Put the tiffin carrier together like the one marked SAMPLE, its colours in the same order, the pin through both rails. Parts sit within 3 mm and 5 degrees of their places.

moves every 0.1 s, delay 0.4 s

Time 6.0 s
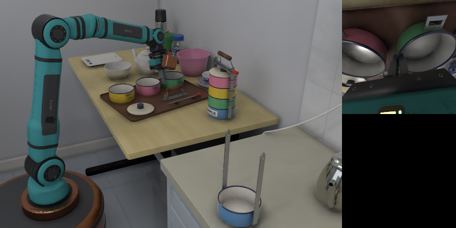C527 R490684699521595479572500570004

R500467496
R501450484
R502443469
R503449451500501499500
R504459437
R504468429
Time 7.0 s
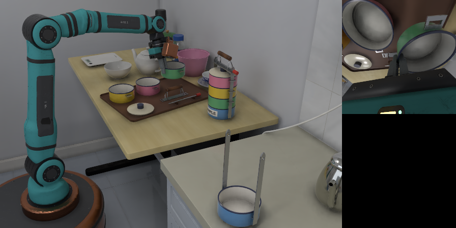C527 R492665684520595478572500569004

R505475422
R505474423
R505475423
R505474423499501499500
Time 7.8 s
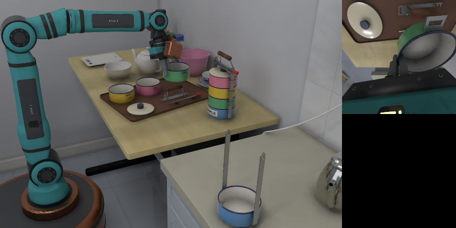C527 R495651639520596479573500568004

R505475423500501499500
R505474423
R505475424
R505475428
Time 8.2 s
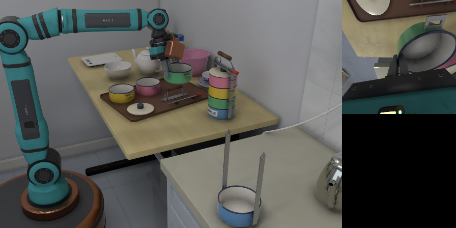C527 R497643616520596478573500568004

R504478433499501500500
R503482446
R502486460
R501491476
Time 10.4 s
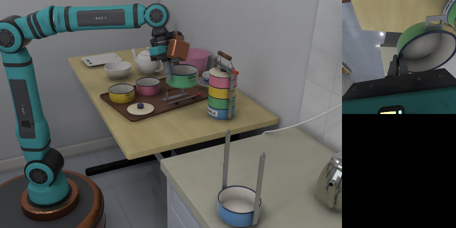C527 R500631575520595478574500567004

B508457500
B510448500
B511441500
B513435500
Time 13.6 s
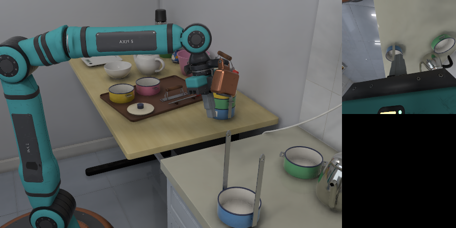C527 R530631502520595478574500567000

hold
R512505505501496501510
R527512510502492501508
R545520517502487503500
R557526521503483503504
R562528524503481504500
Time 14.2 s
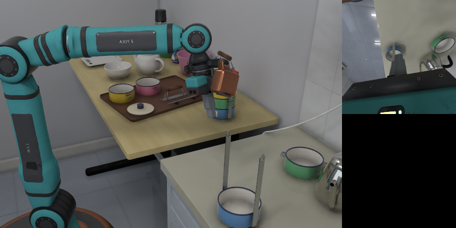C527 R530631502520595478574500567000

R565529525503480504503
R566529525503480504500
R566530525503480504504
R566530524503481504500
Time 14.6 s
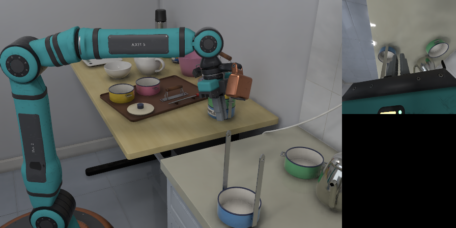C527 R543636507520596483565500576010

R566530525503481504503
R566529525503481504500
R565530525502480504504
R565530524502480504500
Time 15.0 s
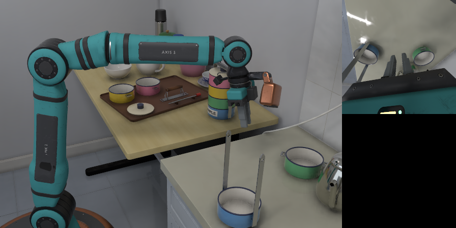C527 R563646514518598490547501588017

R564529524501480504503
R562528523501481504500
R556525521501483504500
R545520517501487503500
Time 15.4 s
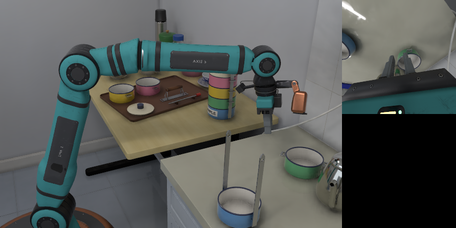C527 R581654521515599495531500595024

R532514512501490502500
R519508507500494501500
hold
hold
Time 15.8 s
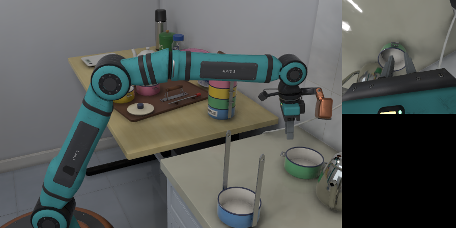C527 R600663528511599498511500599027

hold
hold
R500510501500500500495
R501522502500500500493
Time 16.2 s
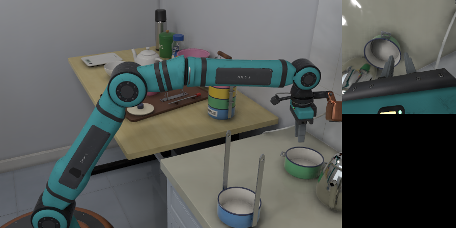C527 R609667531509600500502500600027

R502534502
R502538502
R501534501
R501526501
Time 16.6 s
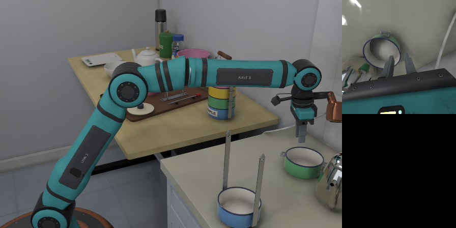C527 R609668531509600500502500600027

R500516500
hold
hold
hold
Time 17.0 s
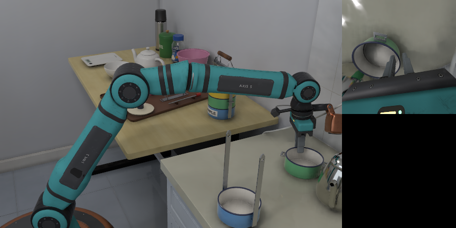C527 R610679531508600500502500600020

R499499501500500500480
hold
hold
hold
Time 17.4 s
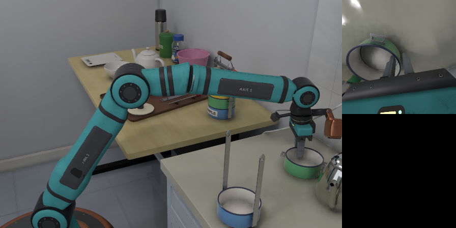C527 R610682531509600500502500600020

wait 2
R499484500
R495470499
R480461493500503500500
R463460486500506500500
R451462476500509500500
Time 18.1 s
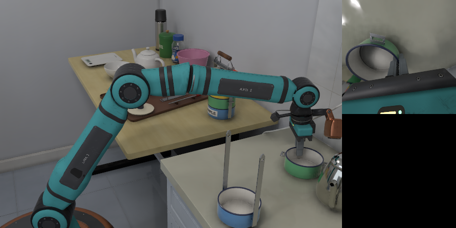C527 R610682531509600500502500600003

R448463467500510500500
R454459461499511500500
R460454458499511500500
R466448457499512500500
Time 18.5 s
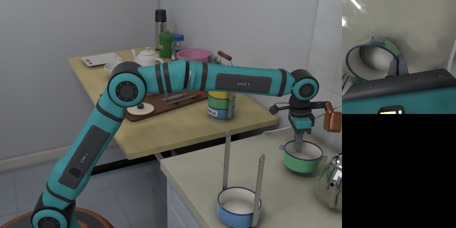C527 R607674530508600500504500600003

R470445457499512500500
R472443457499512500500
R474442458499512500500
R474441458500512500500
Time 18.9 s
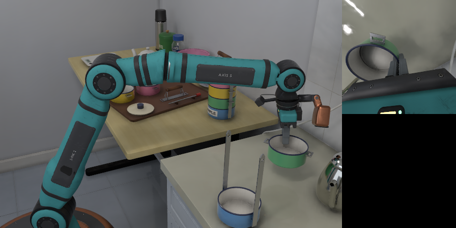C527 R592662519509600499515499599003

R474441458500512501500
R471443457500512501500
R469446456499512501500
R463452455499512500500
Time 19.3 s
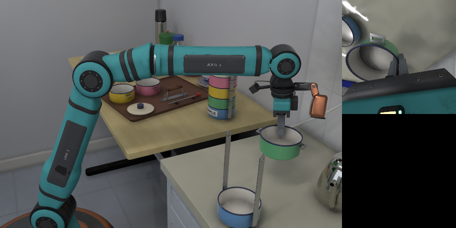C527 R584646506509600498528500596003

R458458455499512500500
R455468457499511500500
R454478462499510500500
R461489470499508501500
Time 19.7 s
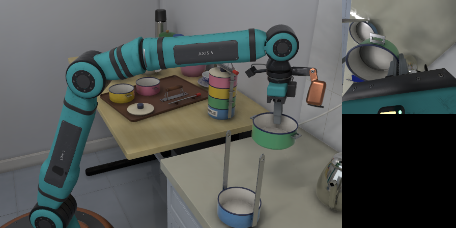C527 R574627491508600497541499591003

R469496480499506501500
R481499488
R490499495
hold
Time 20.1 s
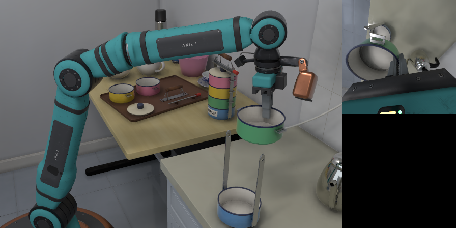C527 R563619479508600496551499586003

R497498500500500500500
hold
hold
R498508501
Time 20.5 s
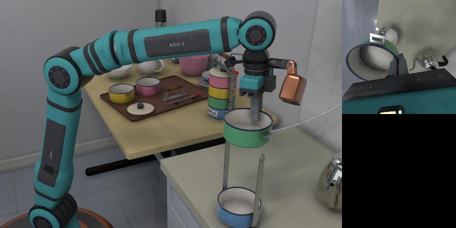C527 R556618474507600495555500583003

R498518501
R498527501
R499529501
R498526501
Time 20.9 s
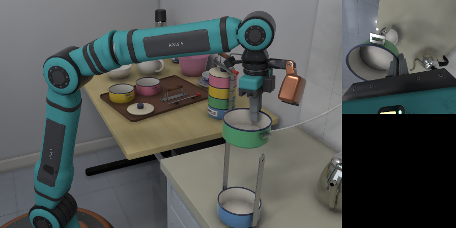C527 R555618473507600496555500583003

R499519501
R498511501
hold
hold
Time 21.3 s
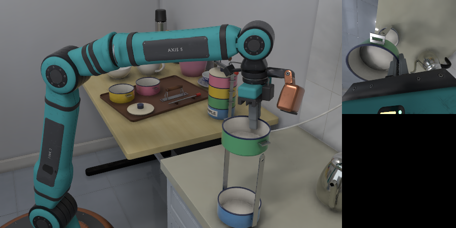C527 R555626474507600496555500583003

hold
hold
R499503501
R499509500
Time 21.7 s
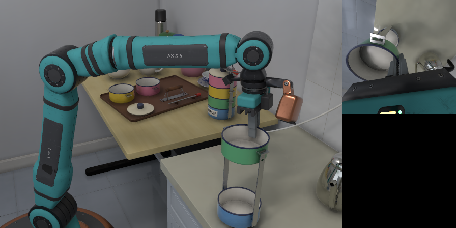C527 R555630474507600496555500583003

R499516500
R499522500
R499532501
R499543501
R499553501
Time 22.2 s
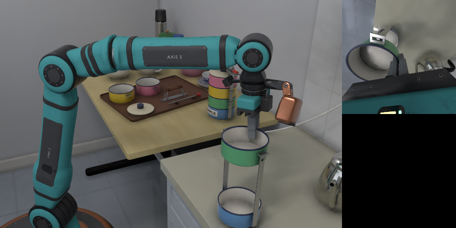C527 R555632474507600496555500583003

R499559501
R499559501
R499557501
R498548501
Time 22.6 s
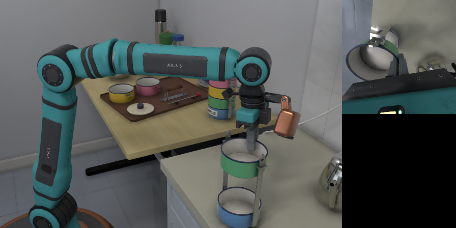C527 R555642474507600496555500584003

R498538500
R498526500
R499517500
R499509501
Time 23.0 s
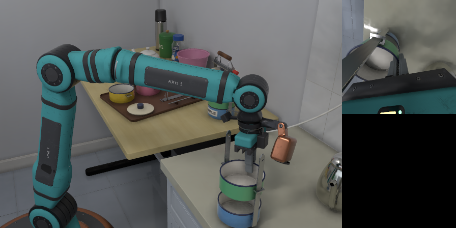C527 R556661474507600496555500584003

R499504501
hold
hold
hold
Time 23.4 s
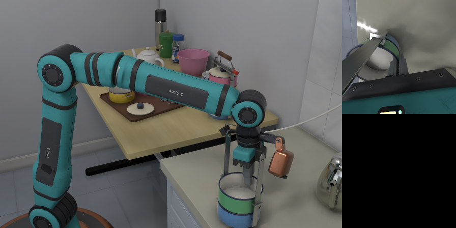C527 R555670473507600496555500583003

R499499501500500500516
hold
hold
hold
hold
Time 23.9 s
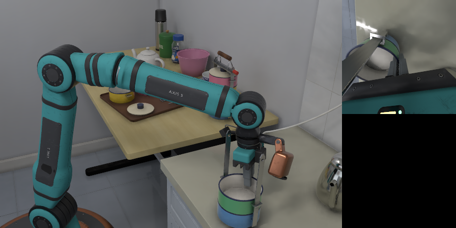C527 R555671474507600495555500583009

hold
R499499500
R499496500
R499484500
R499467501
R498448502
R498434505
R497427510
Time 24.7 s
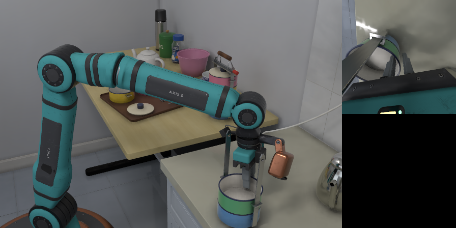C527 R555671473507600496555500583019

R495428519
R490441534499499499500
R484458550
R476477561499499498500
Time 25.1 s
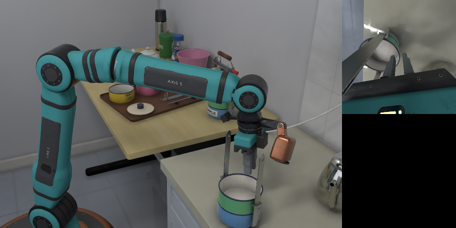C527 R555656474507600495555500583019

R469491566499499498500
R463501566499499498500
R459506565499499498500
R457508564499499498500
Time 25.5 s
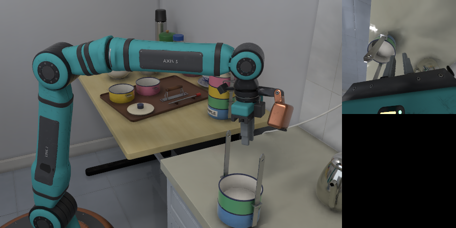C527 R552638486508600494554500584019

R456509563499499498503
R455510563499499498500
R455511562499499497500
R454511561
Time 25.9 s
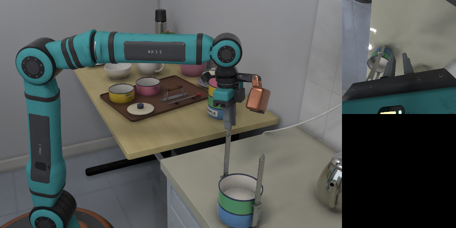C527 R542639504510599493554500584019

R454511561499499498500
R454511561500499498500
R454512561499499498500
R453512561
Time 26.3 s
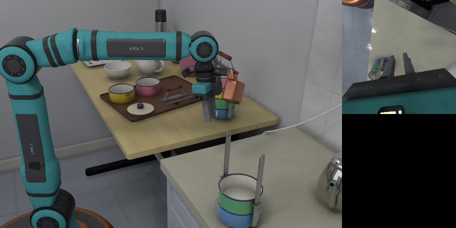C527 R529642523513599491553501585022

R453512561499499498500
R453512561500499498500
R454511560500499498500
R454512560500499498500
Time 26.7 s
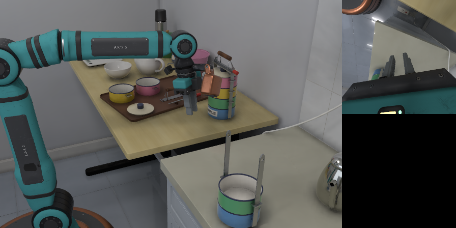C527 R516646541515598490552501585022

R454511560500499498503
R454512561500499498500
R453512561500499499500
R453512561499499499500
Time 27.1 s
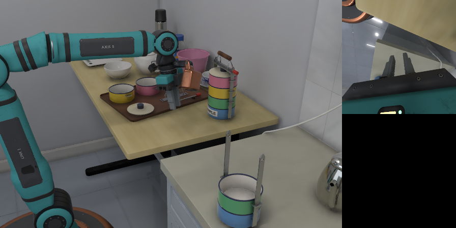C527 R502650560518598489551500586022

R453511561499499499500
R454512561499499498500
R454512561
R454512561500499498500
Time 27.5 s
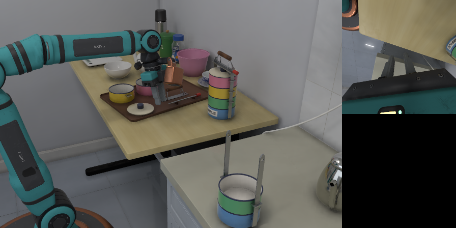C527 R488654578520597488551500586025

R454511561
R454511561500498499500
R453512561500499499500
R453512561499499499500
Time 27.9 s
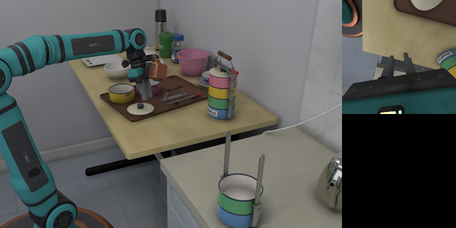C527 R472658599523596486550500587025

R453512561499499498500
R454512561
R454512562500499498500
R454512561500499499500
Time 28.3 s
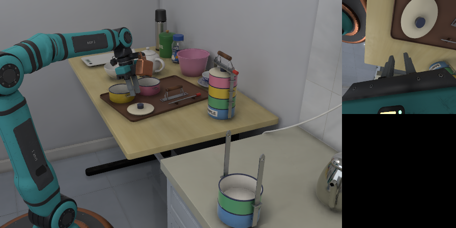C527 R461661615525596486549500587025

R454511561499499499503
R456511558499499499500
R460510553499499499500
R468508542500499499500
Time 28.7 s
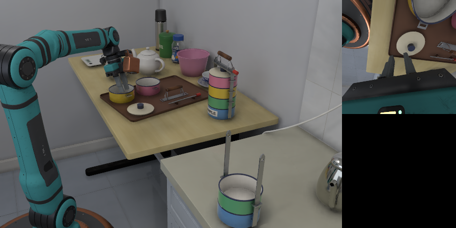C527 R447665633527595485548500588025

R476505531
R486503518
R492501509
R497500503
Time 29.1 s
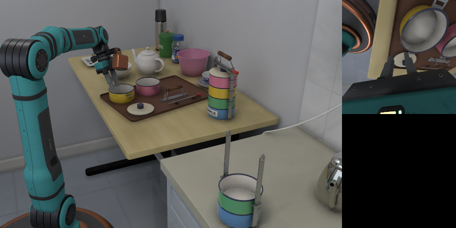C527 R434669650529594484547500588028

hold
hold
hold
hold
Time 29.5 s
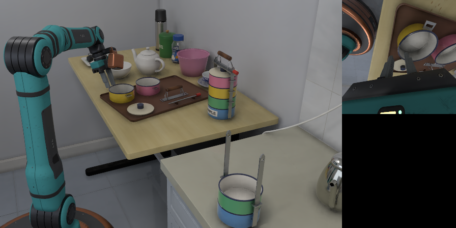C527 R429670657530594484547500588028

R500498498
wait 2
R503509496500500500493
R507521494500500500491
R510532493
R511535492
R509531493
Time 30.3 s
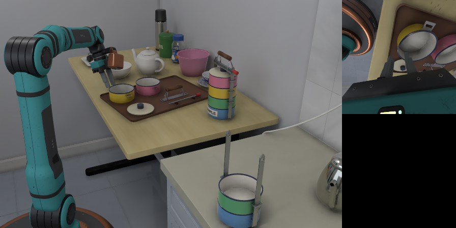C527 R429670657529594484547500588028

R507524494
R504515496
hold
hold
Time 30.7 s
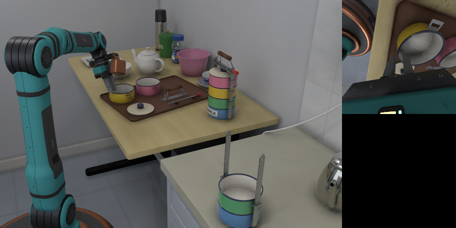C527 R432678655529594484547500588019

hold
R500499499500500500480
hold
hold
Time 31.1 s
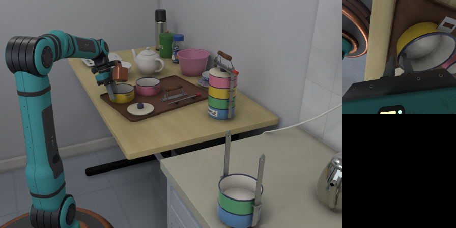C527 R434684654529594484547500588019

hold
hold
hold
R500483498
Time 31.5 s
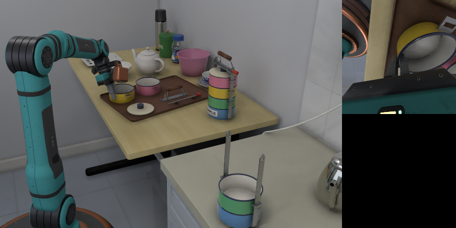C527 R434684654529594484547500588005

R501467495
R508455481
R517453465
R525460449
R530466440500501499500
R533471435
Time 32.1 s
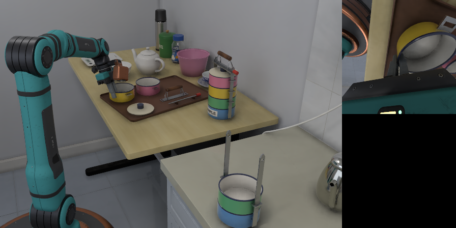C527 R434680653529594484547501588005

R534473433500501499500
R534474432500501499500
R534474432
R534474431500501499500
